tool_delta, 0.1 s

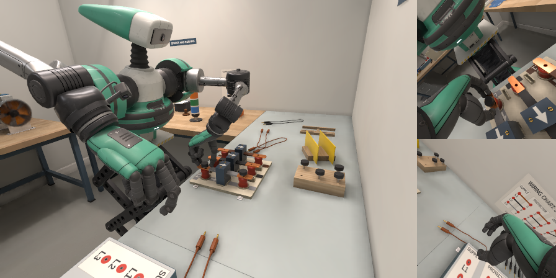R -109 223 309, 1 100 1, 94 0 -33, 40, tips 15 19 124, 24 74 125, 6 74 126, -10 41 66, -22 39 60. L -34 345 683, 0 100 0, 86 0 -50, 33, tips 16 -23 124, 23 -71 125, 6 -71 125, -10 -40 62, -21 -39 56. Base. Camera 1216, -2 36 93, 100 6 0

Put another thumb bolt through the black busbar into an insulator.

R500500500500500500501t500500500m500500500r500500500l500499500 L501504475500500496499t500500500i500500500m500500500r500500504l500500504 B500500500
